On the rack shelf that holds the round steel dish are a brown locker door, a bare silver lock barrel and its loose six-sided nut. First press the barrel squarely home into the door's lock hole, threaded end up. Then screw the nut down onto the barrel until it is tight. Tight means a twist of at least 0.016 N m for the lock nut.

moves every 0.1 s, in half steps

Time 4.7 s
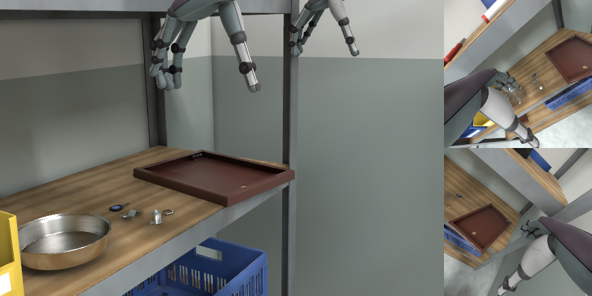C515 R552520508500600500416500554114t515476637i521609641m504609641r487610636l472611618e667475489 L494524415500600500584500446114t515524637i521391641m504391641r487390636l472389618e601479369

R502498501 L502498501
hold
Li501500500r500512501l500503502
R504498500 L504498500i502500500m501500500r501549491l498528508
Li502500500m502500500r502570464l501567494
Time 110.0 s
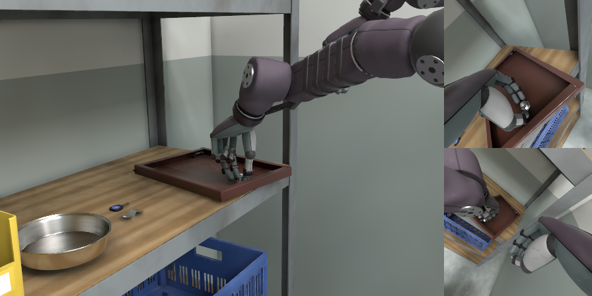C515 R561539504500600500416500554000t514538638i521547641m504545640r487547636l473549621e677495492 L505585496500600500556500417024t515478639i524439640m506439640r491468570l478468563e569513397

hold
Lt500495500i500505500m500505500
Lt500494499i500505500m500505500
Lt500494499i500501500m500505500
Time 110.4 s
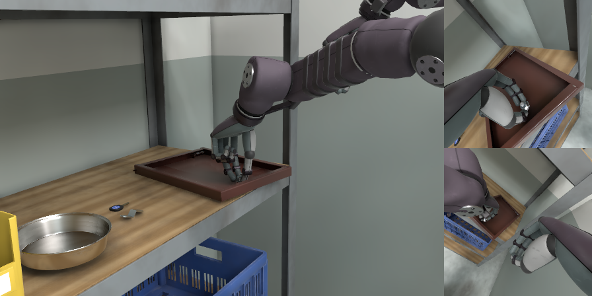C515 R561539504500600500416500554000t514538638i521547641m504545640r487547636l473549621e677495492 L505585496500600500556500417014t515474640i524444641m506446640r491468570l478468563e569513397

Lt500499500i500499500m500505500
Lm500505500
Lt500498499i499502499m500500499
Lt501493498i499504499m500502498r500500498l500500498
Lt501490497i499506498m499504497r500500496l500500497
L502500501500524500500t501490498l500500497
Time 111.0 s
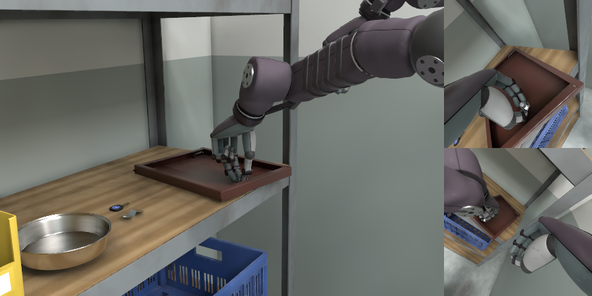C515 R561539504500600500416500554000t514538638i521547641m504545640r487547636l473549621e677495492 L505585496500600500556500417012t515473639i524445640m506448640r491468568l478468561e569513397

L502500501500554500500r500500496l500499497
L500500500500582500500r500499496l500499497
L502500501500600500500m500503499l500499497e414592488
L502500501500610500500t499492498m500502499r500499497
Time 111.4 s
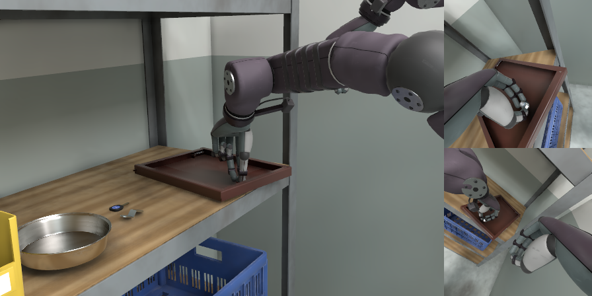C515 R561539504500600500416500554000t514538638i521547641m504545640r487547636l473549621e677495492 L505585497499600499517499402010t516472639i524444641m506450639r491467563l478467557e559522395

L503500499503590499500t500497499i500502499m501500500r500501500l499500500
L503502497503552499500t500501500i500499500m500498500r500501502l500500502
L503502497501520498500t500503500i500497500m500496501
Lt500505500i500495500m499494500
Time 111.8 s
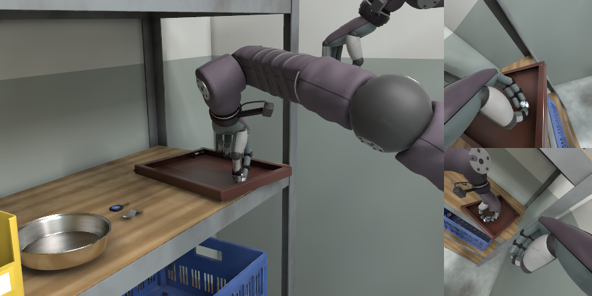C515 R561539504500600500416500554000t514538638i521547641m504545640r487547636l473549621e677495492 L505585497500600501478501402012t516473639i524443640m506449639r491468564l478467558e551533397

Lt500508500i500492501m500487501r500500502l500501502
L503502499t499505500i500491501m500486501r500500504l500501503
Li500495501m501493501r500500504l500501503
Lt499503501i500499500r500500503
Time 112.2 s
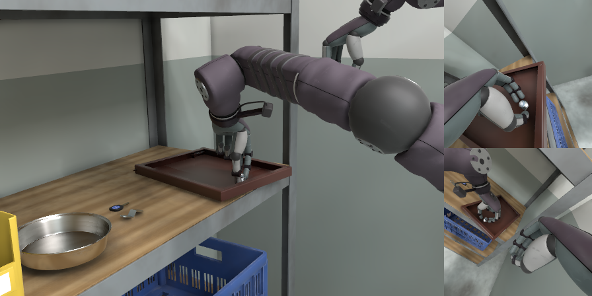C515 R561539504500600500416500554000t514538638i521547641m504545640r487547636l473549621e677495492 L505585496500600501478501403029t516478639i524434641m506435640r491468568l478468561e551534398

Lr500500502l500500501
Lt498503501i500501500m500501500l500500501
hold
Li500501500
Lt499503500i500501500
hold
L503500499500488500500t499504500
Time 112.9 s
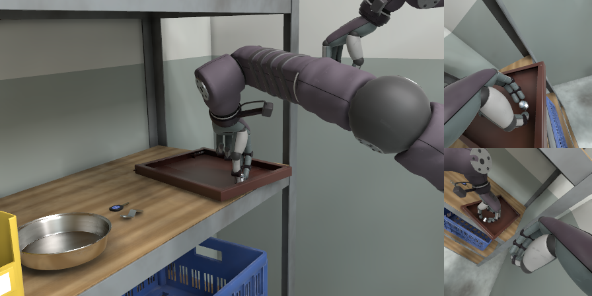C515 R561539504500600500416500554000t514538638i521547641m504545640r487547636l473549621e677495492 L505585497500600500478500402029t515480639i524436641m506436640r491468570l478468562e551534398

L504500502500474500500t499501501i500502500m500501500
L504500502500454500500t500498500
L504500502500440500500t501493499i500503499m500503499r500500497l500500497
L504500500500430500500t502498500i501500500m500501500r500500499l500500499
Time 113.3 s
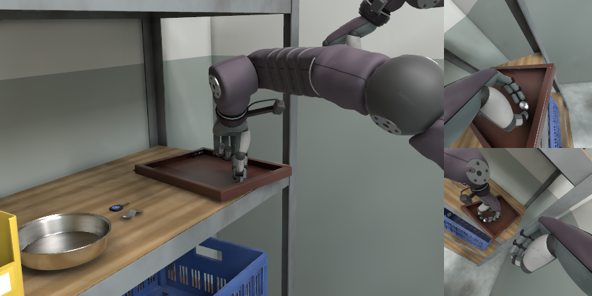C515 R561539504500600500416500554000t514538638i521547641m504545640r487547636l473549621e677495492 L505585497501600499506499400023t514477639i524439640m506438640r491468568l478468561e555527395

L503500499501428503500i500499500r500500501l500500501
L503498499502444501500
Lt502502500
Lt502502500
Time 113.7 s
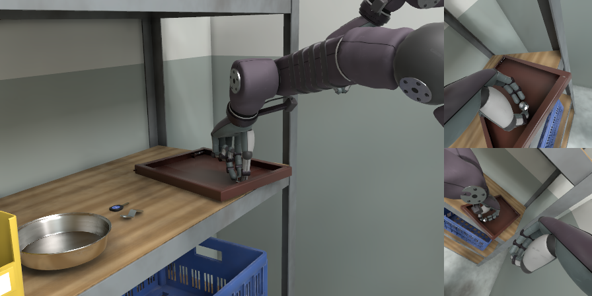C515 R561539504500600500416500554000t514538638i521547641m504545640r487547636l473549621e677495492 L505585497501600500535500406025t515478639i524437640m506438640r491468570l478468563e564518396

Lt501499500i500502500m500502500
Lt500497500i500504500m500504500
Li500504500m500505500
Lt500496500i500504500m500505500
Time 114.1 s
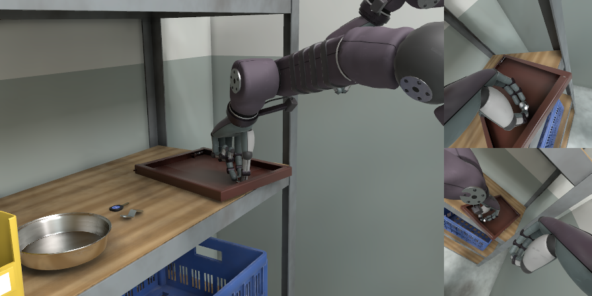C515 R561539504500600500416500554000t514538638i521547641m504545640r487547636l473549621e677495492 L505585497500600500536500407019t515476639i524442640m506443640r491468570l478468563e564518395

Li500504500m500505500
Lt500497500i500505500m500505500
Lt500501500i500505500m500505500
Li500499500m500505500
Lt500496499i499501499m500501499
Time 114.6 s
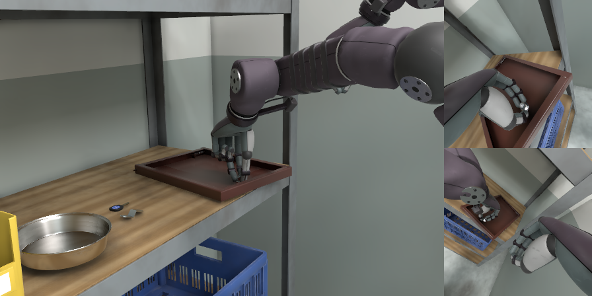C515 R561539504500600500416500554000t514538638i521547641m504545640r487547636l473549621e677495492 L505585497500600500536500407015t515476639i524445641m506449641r491468570l478468563e564518396

Lt500492499i499503499m500502498r500500497l500500497
Lt500491499i499504499r500500496
L503500499499522502500t500494499l500500497
L501500498499556502500r500499496l500499497
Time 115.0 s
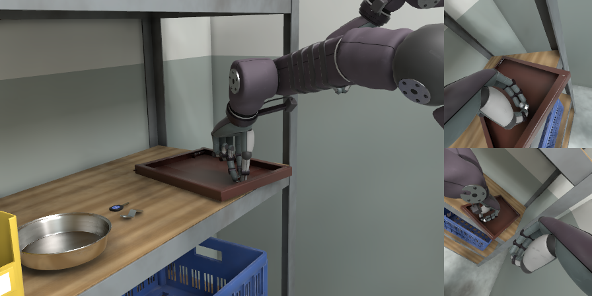C515 R561539504500600500416500554000t514538638i521547641m504545640r487547636l473549621e677495492 L505585497500600500529500404013t516474639i523445641m506448640r491467566l478468559e563518395

L501500498500582500500m500504498l500499497e429582499
L499500497501592498500m500503498r500500497
L500502496501572498500t500498500i500502500m500501500r500501500l500501500
L502502496501542498500t500501500i500499500m500498501r500501502l500501502
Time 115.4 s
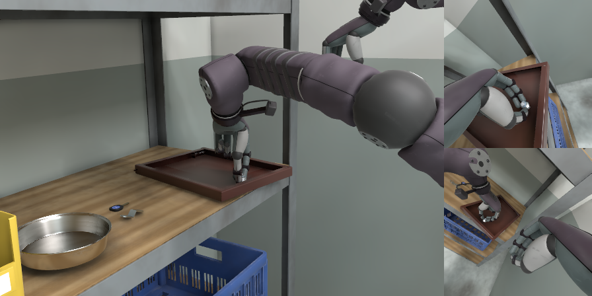C515 R561539504500600500416500554000t514538638i521547641m504545640r487547636l473549621e677495492 L505585497500600501484501401011t516473639i523445641m506450639r491467563l478467557e552532397

Lt500503500i500497500m500495501
Lt500506500i500495500m500493501
Lt500507500i500491500m500489500r500500502l500500502
L501502498t500504500i501490500r500500504l500500503
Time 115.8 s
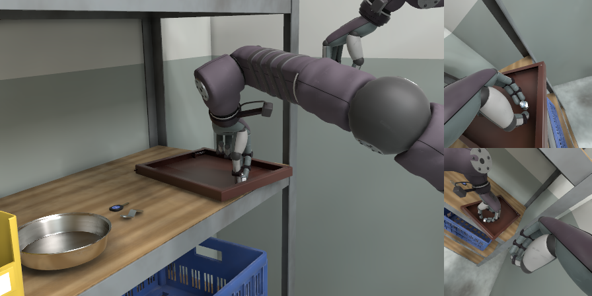C515 R561539504500600500416500554000t514538638i521547641m504545640r487547636l473549621e677495492 L505585497501600501477501403024t516479639i523440640m506441641r491468565l478468559e551534398

Li501493500r500500504
Lt499501500i500499500r500500503l500500502
Li500502500
Lt499502501
